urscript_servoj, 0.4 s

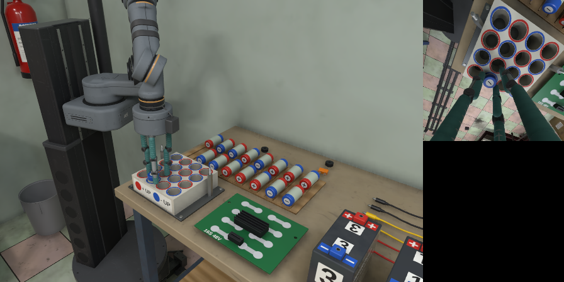R joints -16 71 24 116 -14 46 -26, 396 -226 70, -1 -2 -100, 62 78 -2, 42. Torso joints 752. Base. Camera 816 -867 563, -33 82 -46, 93 37 0
servoj([-0.2809, 1.2315, 0.4176, 2.0298, -0.2403, 0.7998, -0.4619])
rq_move(172)
set_torso([0.752])
set_base([0.000, 0.000, 0.0000])

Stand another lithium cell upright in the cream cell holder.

servoj([-0.2687, 1.2198, 0.3886, 2.0235, -0.2271, 0.8442, -0.5080])
rq_move(150)
